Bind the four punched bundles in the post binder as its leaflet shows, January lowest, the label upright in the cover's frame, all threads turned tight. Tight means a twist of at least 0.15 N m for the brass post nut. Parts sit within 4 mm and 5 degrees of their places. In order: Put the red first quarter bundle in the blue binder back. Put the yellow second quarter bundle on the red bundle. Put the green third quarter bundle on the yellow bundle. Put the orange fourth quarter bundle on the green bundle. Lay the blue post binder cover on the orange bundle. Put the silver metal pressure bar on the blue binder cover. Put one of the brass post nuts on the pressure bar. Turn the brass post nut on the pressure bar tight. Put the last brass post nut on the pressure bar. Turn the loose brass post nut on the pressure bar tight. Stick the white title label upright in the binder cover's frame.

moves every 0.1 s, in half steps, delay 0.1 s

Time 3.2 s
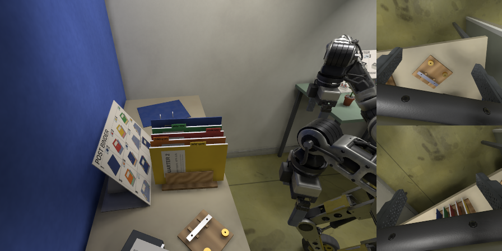C536 R605600396500600500473500404110e646558453 L563619329500600500473500404110e608575274

hold
R500496500 L500496500
R500484500e500484500 L500484500e500484500
R500468500e500466500 L500468500e500466500
R501456498e500456500 L500456500e500456500
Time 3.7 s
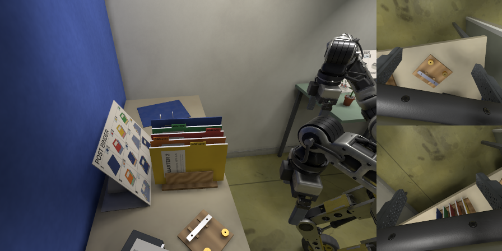C536 R605596396500600500473500404110e646554453 L563615329500600500473500404110e608571274

R500450500e501456498 L500448500e501454503
R500450500e501458498 L500450500e501456503
R500458500e500460500 L500458500e500460500
R500460500e500460500 L500460500e500460500
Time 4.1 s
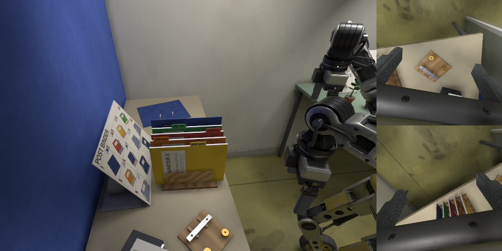C536 R605585395500600500473500404110e646545453 L563604329500600500473500404110e608562275

R500462500e500460500 L500462500e500462500
R500462500e500460500 L500462500e500462500
R500462500e500460500 L500462500e500462500
R500462500e499462502 L500464500e500462500
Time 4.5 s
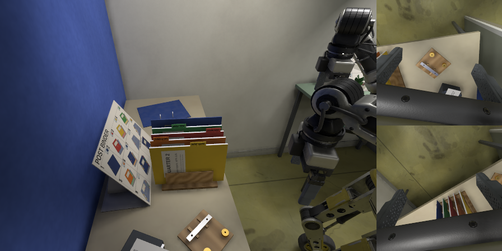C536 R605577395500600500473500404110e647536453 L563595329500600500473500404110e608553275

R500472500e498464503 L500472500e499464497
R500486500e500476504 L500486500e499478497
hold
hold
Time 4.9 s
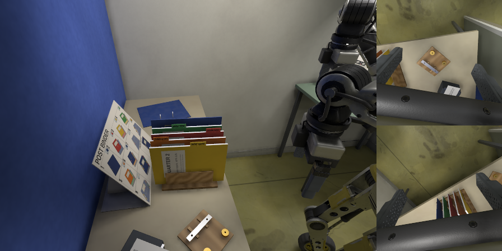C536 R605573395500600500473500404110e646531453 L563592329500600500473500404110e608548274

hold
hold
R500500500
L500500500 B503500495
B508500485
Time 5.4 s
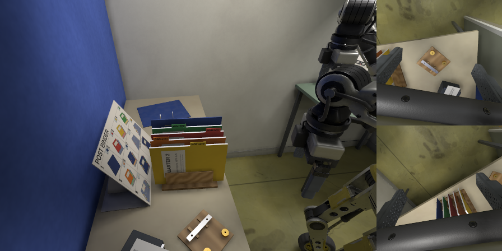C536 R605573396500600500473500404110e646531453 L563592330500600500473500404110e607548275

B515500473
R498500503 B523499461
L498500503 B529499451
B534498442
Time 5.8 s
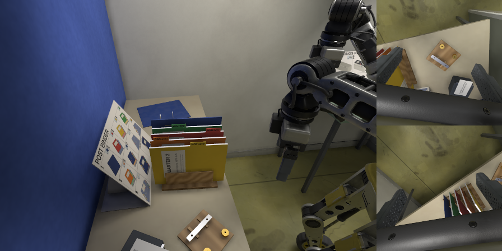C536 R600573408500600500462500407110e648531460 L551592347500600500462500407110e589548287

B537498434
R501500503 L499500502 B540497429
B543497426
L501500503 B544497424
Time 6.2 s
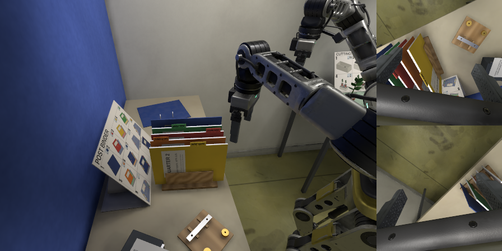C536 R594573431500600500443500418110e652531472 L533592382500600500443500417110e558548316

B543497424
B541497427
B539497432
B535498439
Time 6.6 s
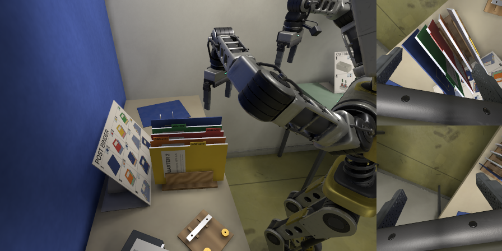C536 R594573457500600500426500432110e660531484 L524592423500600500426500432110e533548352

B530499447
B525499456
L500498496 B519499467
R499500497 B512499479
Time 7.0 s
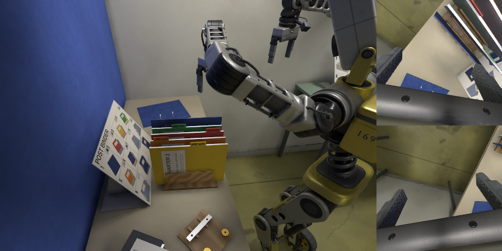C536 R597573473500600500418500443110e666531490 L523592449500600499418500443110e522548377

hold
L500500496 B503500504
B507501516
L497500501 B514501527
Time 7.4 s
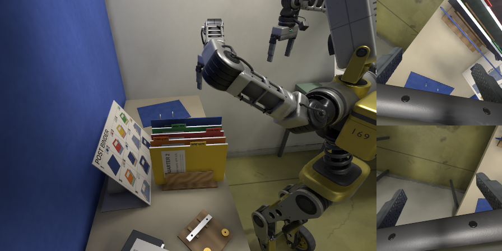C536 R596573474500600500417500444110e666531491 L522592450500600500418500443110e521548380

R495502504 L495502502 B520501537
R497500501 B525501547
R498500499 B529501556
L499500497 B533502564
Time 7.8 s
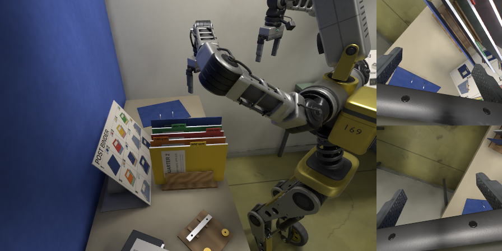C536 R581573475500600500425500434110e651531500 L511592442500600500425500434110e518548373

B536502570
B538503574
R498500499 B539503576
B539503577
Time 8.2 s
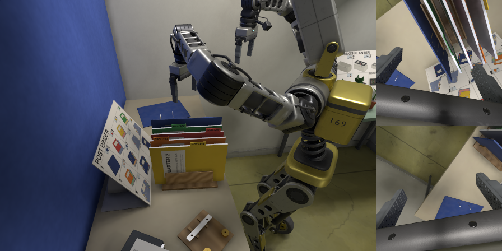C536 R552573473500600500444500417110e610531514 L492592423500600500444500417110e517548356

B539503576
B537502573
B535502569
B532502563
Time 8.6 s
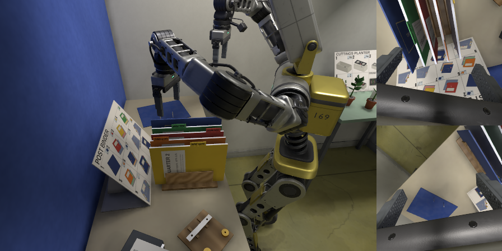C536 R527573464500600500464500407110e574531517 L479592402500600500464500407110e519548343

B528502555
L500500500 B523501546
B518501536
R503498502 B513500525
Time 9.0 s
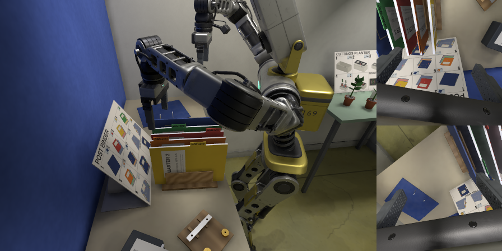C536 R513573456500600500477500403110e555531516 L474592389500600500477500403110e521548336

L501500503 B507500513
hold
R503500502
R502500501
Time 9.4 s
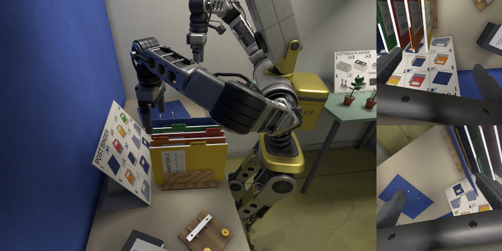C536 R510573454500600500480500402110e547531515 L473592385500600500480500402110e522548333

hold
hold
hold
hold
R497512505494502494500 L504502505500514500500
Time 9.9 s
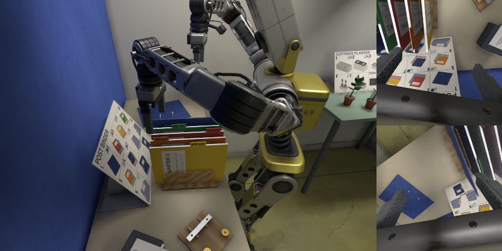C536 R510573454500600500480500402110e547531515 L473592385500600500480500402110e522548333

R492524509485506489460 L507506511500530500460
R486544517474512481460 L514512520500552500460
R482558524465516473460 L519516527500572500460
R479566529459518467466 L522518531500582500460e490506506
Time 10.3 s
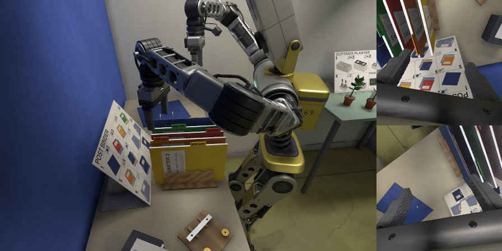C536 R508580457511598485473489404065e544541524 L476594388500600500452500412067e520550333

R481568530456520468500 L524520534498586499462e491504508
R482570531456522468500e501580563 L525518533498588499500e488506509
R486568533458522469500 L525518533501590498500e486510508
R488566534458524472500 L525518533501590498500e486510508
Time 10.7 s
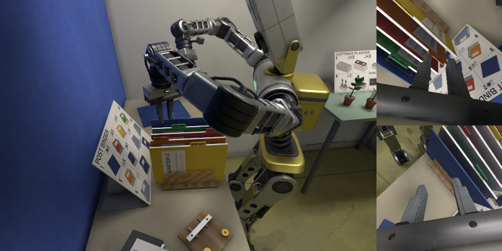C536 R503595464528583451453468418040e543559538 L481598396500600499408500460023e518552335

R490564538458526472500 L525520533500588500500e485510510
R496562544460528473500 L525520533500588500500e485510510
R501562547460530473500 L525520533501588498500e484510512
R507560548461532476500 L526518531501588498500e485510514
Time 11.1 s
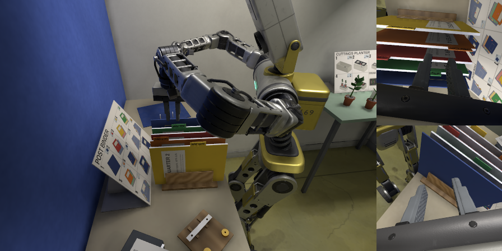C536 R502607471531560426433458438040e548572547 L486602402500600499402500518023e515553337

R512558553463534477500 L526518531500588500500e485510514
R520554555463536477500 L526518531502588501500e484510516
R527550559464538478500 L526520531502588501500e484510516
R534546563466540479500 L524520530500586500500e483512518
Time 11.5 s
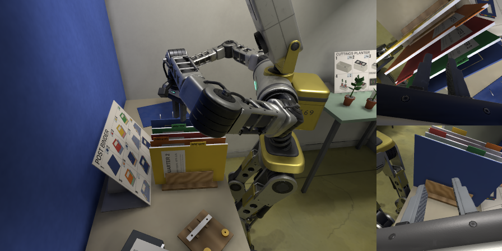C536 R504620483517530406413459471040e562586556 L491606409500600499435501576023e512555340

R539542566468542480500 L523516529500580500500e483512518
R548538569471544479500 L518512521500560500500e488508514
R556534571473546478500 L514508512500538500500e493504508
R564526573479548477500 L506504506501520498500
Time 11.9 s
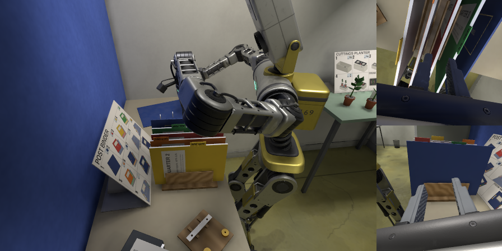C536 R513630497488505401405472510040e582592561 L496609415500600500486500599023e508558344

R572520573483548477500
R578512569488548480500
R578506565493546480500
R562502549495536484500
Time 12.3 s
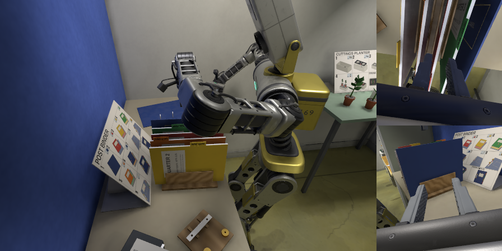C536 R531635515449498414414493551040e614584558 L497610416500600500496500600023e508558345

R540502532497522489500 L500500500
R517502514498510496500
hold
R500500500500500500500
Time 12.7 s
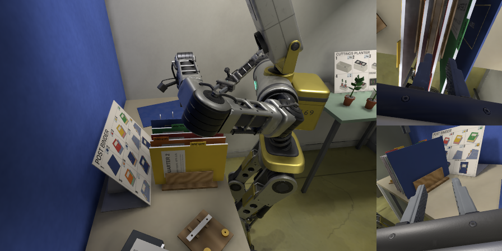C536 R538635521436500423423500564040e620581555 L497610416501600500495500600023e508558345

hold
L500502500
L500514500
L502530501
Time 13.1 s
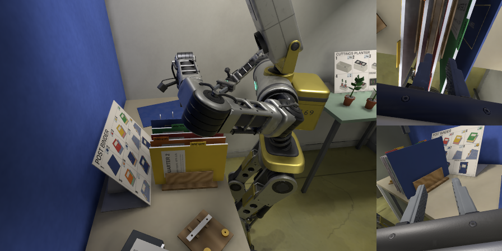C536 R538635521436500423423500564040e620580555 L497610416500600500495500600023e508558345

L503550499
L502566501501500503500
L500570500e491524500
L500566500e492522502
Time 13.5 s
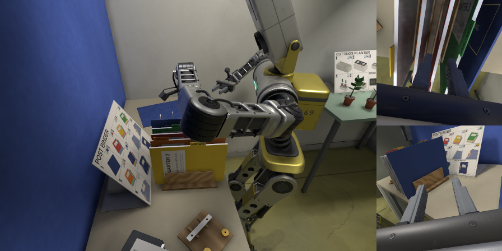C536 R538635521436500423423500564040e620580555 L497622416500600500495500600023e506564344

L500562500e491524504
L500558500
L500544500
L502528501
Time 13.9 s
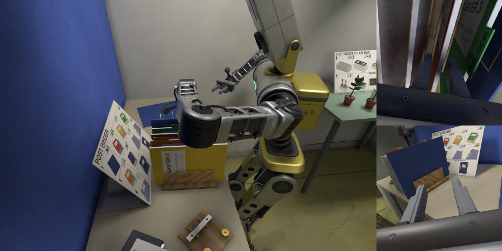C536 R538635521436500423423500564040e620580555 L497636416500600500495500600023e504569345

L502514501
hold
hold
L498500499500500500477
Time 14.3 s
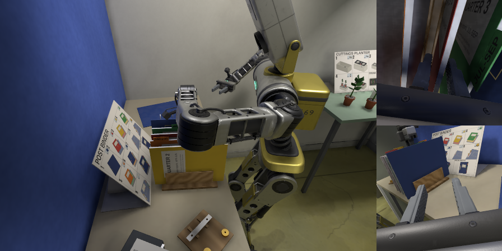C536 R538635521436500423423500564040e620580555 L497638416499600500495500600023e503570345

hold
hold
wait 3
L500490500
L500476500
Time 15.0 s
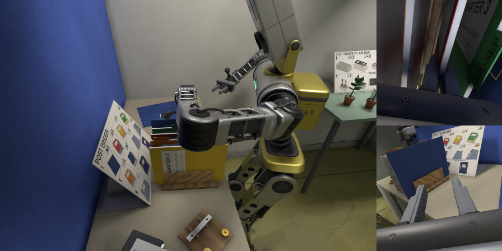C536 R538635521436500423423500564040e620580555 L497638416499600500495500600007e504570345

L500446500
R500500500 L500414500
L500394500e517452498
L500386500e520446502
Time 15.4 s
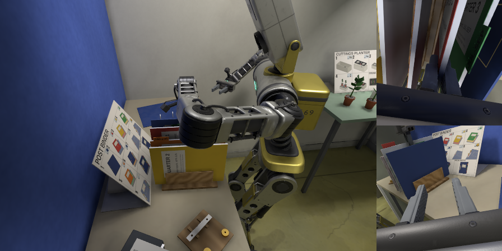C536 R538635521436500423423500564040e620580555 L497624416500600500495500600007e506563344

L501382503e519450504
L501380503e517452510
L500382500e519452511
L499384502e517454514
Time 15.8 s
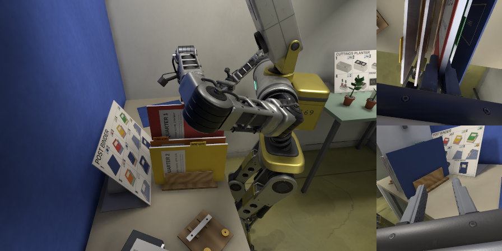C536 R538635521436500423423500564040e620580555 L497602416500600500495500600007e509555345

L501390514503496502500e514456524
L503400531506490501500e513456535
L506422559510484503500e508458551
L507448585512478507500e504462562
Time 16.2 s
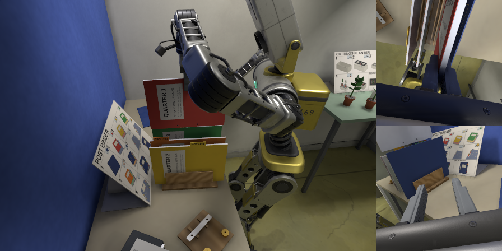C536 R538635521436500423423500564040e620580555 L498575421499600503490497599007e513542354

L509480602510474506500e500470573
L509506606508474507500e499476580
L510530604504474505500e496486580
L511548598501472503500e495494582
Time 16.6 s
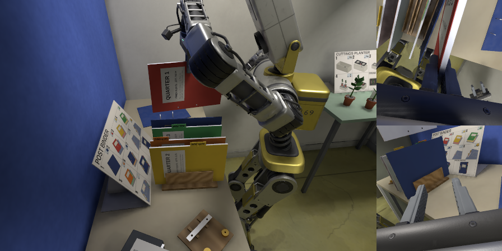C536 R538635521436500423423500564040e620581555 L499572440494599509474490596007e513538367

L512564589498472499500e495502582
L511574582498472496500e496512580
L512582576496470495500e494520579
L515586571496470495500e496526580
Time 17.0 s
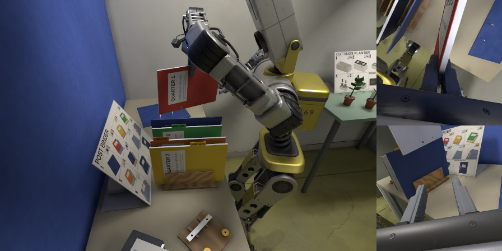C536 R538635521436500423423500564040e620580555 L502585460492600506454491588007e512538385

L517588567497470494500e498530577
L516590564497470494500e500538573
L517588560497472494500e503540573
L518582554497474494500e505542565
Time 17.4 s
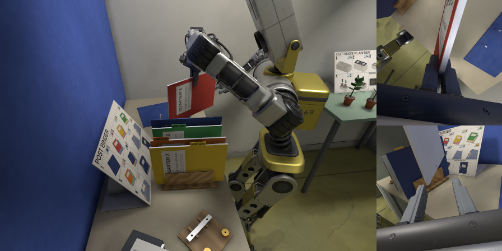C536 R538635521436500423423500564040e620580555 L506607477497600501432497573007e511547407

L514560540498480495500e506534547
L510536524499488497500
L503514511500494500500
L501504503
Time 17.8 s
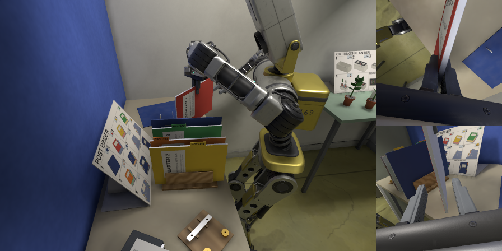C536 R538635521436500423423500564040e620581555 L508619485500600500423500564007e512552413

hold
hold
R493500489500500500486
R482502476
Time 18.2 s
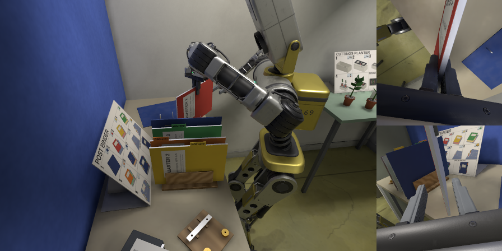C536 R538635521436500423423500564040e620581555 L508619485499600500423500564007e512553414

R467502461
R459502451
R458500449
R461500455
